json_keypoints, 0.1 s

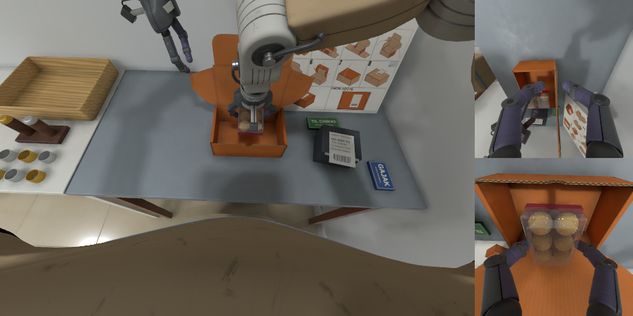R 436 -20 933, 34 0 -94, 1 100 0, 69, tips 0 -45 146, 0 41 147. L 513 157 1044, 0 -21 -98, 100 1 0, 27, tips 0 22 146, 0 -22 147. Base. Head 3 63. Camera 86 4 1338, 45 2 -89, 4 -100 0
{"right": {"points": [395.7, -19.7, 1046.2, 436.2, -64.3, 933.3, 436.7, 24.6, 933.3], "thumb": [0.0, -44.5, 146.0], "index": [0.0, 41.0, 146.6]}, "left": {"points": [513.3, 182.4, 1161.0, 536.9, 157.4, 1043.7, 489.6, 157.0, 1043.8], "thumb": [0.0, 22.3, 146.2], "index": [0.0, -21.7, 146.6]}, "base": [0.0, 0.0, 0.000], "head": [0.044, 1.103]}

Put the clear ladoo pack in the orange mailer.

{"right": {"points": [396.1, -17.5, 1027.1, 436.7, -53.8, 913.9, 436.5, 20.2, 914.3], "thumb": [0.0, -34.1, 145.1], "index": [0.0, 27.0, 144.7]}, "left": {"points": [513.3, 182.1, 1161.0, 536.9, 157.1, 1043.7, 489.6, 156.7, 1043.8], "index": [0.0, -21.8, 147.0]}, "base": [0.1, -0.1, 0.000]}
